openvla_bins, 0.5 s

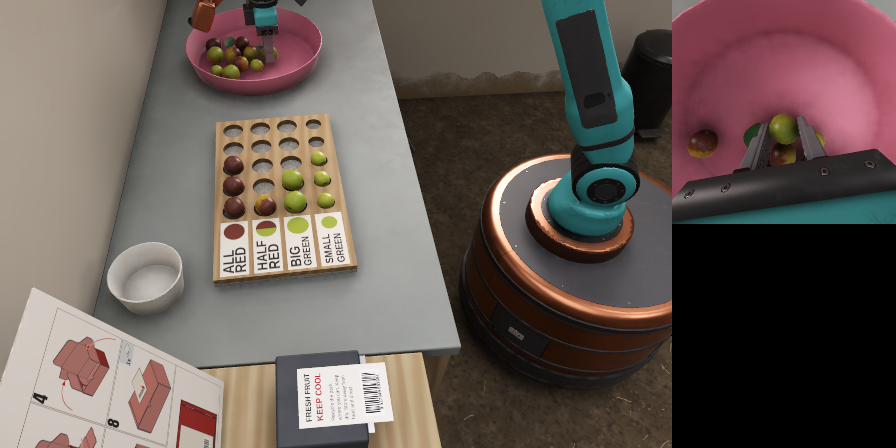R -156 -401 1239, 0 65 76, 17 75 -64, 37. Camera 721, 0 -64 -77

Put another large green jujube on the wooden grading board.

131 115 88 128 128 128 80
